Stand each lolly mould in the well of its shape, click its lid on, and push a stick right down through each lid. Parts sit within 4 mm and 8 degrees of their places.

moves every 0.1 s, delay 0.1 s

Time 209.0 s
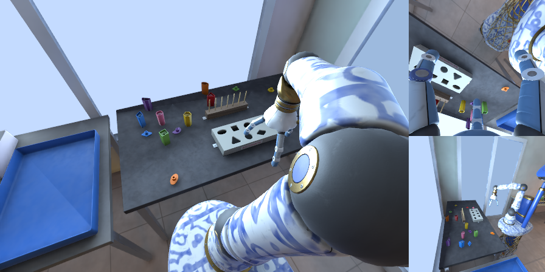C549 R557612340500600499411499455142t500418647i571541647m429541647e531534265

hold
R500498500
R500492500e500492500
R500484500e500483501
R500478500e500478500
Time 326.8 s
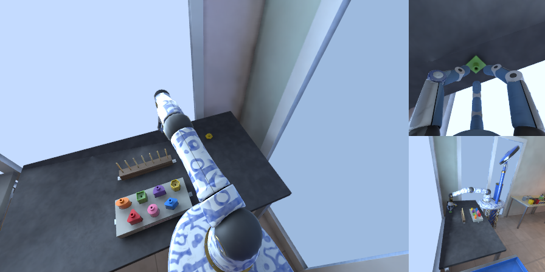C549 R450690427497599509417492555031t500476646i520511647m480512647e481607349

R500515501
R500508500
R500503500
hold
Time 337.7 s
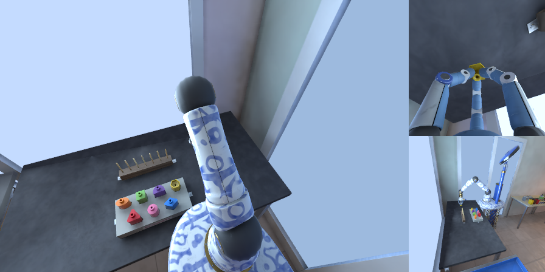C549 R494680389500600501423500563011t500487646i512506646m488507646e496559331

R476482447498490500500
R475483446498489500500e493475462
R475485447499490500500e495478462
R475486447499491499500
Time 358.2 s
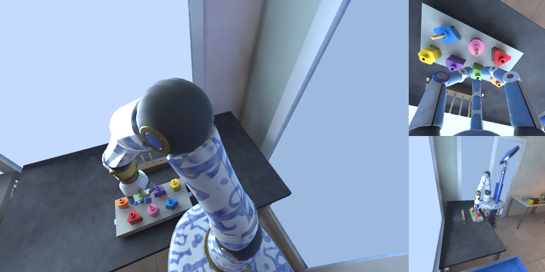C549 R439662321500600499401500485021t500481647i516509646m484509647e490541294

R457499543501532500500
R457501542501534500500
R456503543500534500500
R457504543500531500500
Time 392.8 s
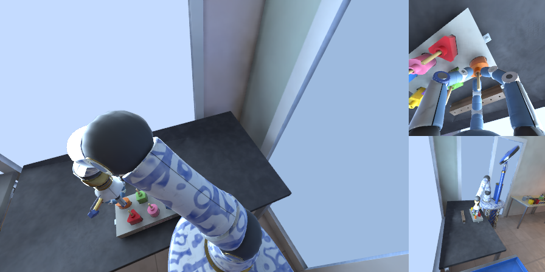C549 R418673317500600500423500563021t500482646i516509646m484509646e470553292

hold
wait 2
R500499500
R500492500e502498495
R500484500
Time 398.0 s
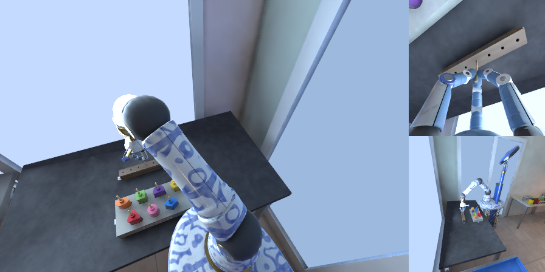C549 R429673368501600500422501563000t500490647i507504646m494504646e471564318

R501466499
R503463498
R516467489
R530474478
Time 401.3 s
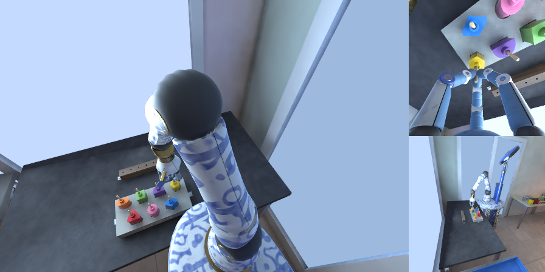C549 R470669338503600498422503563000t500490646i507504646m494503646e495541299

R501508500
hold
hold
R500502500t500507497i493495496m506495496
R500500500t500502499i497498499m502498499
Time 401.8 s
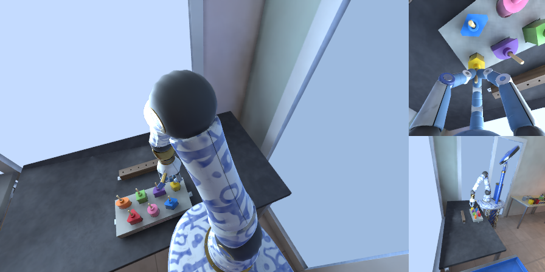C549 R469670338502600498422503563000t500490646i507504646m495503646e494541300

Rt500499500i501500500m499500500
Ri501501500m499501500
Rt500499500i502501500m499501500
R501498500t500498500i502501500m498501500
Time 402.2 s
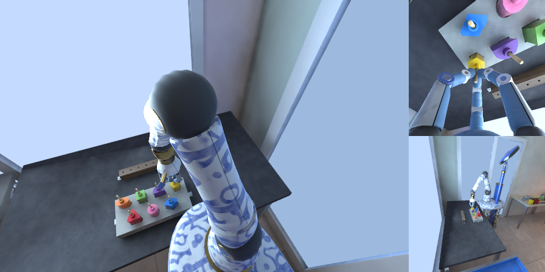C549 R469670338503600498422503563004t500488647i508505647m493504647e494541300

R500487500t500494500i506503500m493504500
R499473500t500489500i510506500m488506500
R495459499t500485500i514508500m485508500
R489450498500500501500t500483500i516509500m484509500
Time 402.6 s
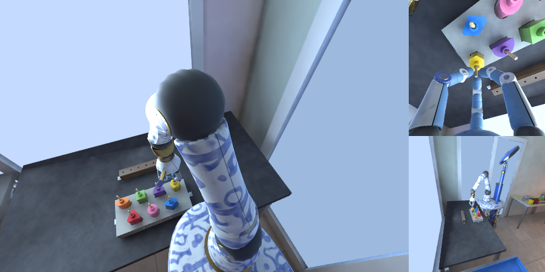C549 R469662338502600498422503563021t500479647i515509647m485509646e501538294

R485447498501500501500t500483500i516509500m484510500
R485450498t500485500i515509500m485509500
R486462499t500491500
R489476499500500500500
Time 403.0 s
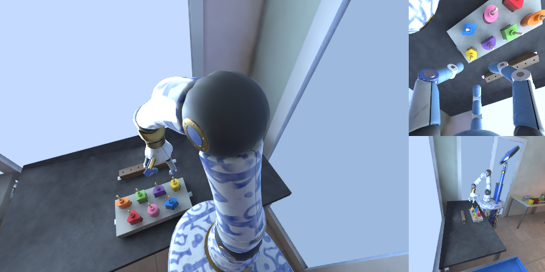C549 R463640337501600500422501563063t500459647i534519647m467520647e509534286

R493489500
R498496500
hold
R500500500
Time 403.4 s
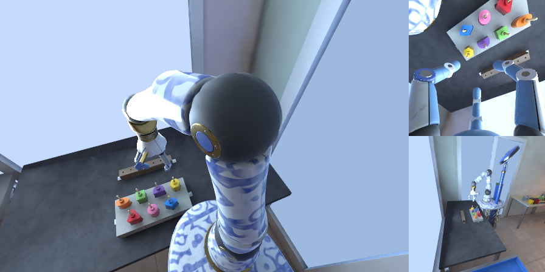C549 R461636337501600500422501563070t500457647i537522647m463521646e510534285

hold
hold
hold
hold
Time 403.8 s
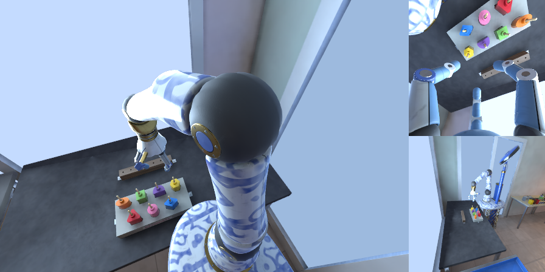C549 R461636337501600500422501563070t500457647i537522647m463522646e510534285

hold
hold
hold
hold
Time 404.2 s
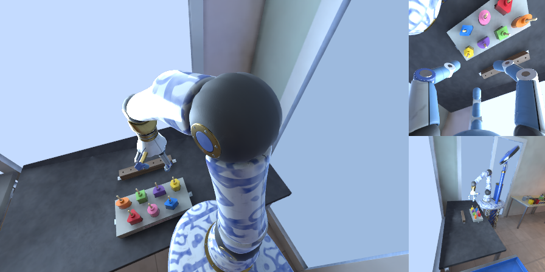C549 R461636337501600500422501563070t500457647i537522647m463522646e510534285

done
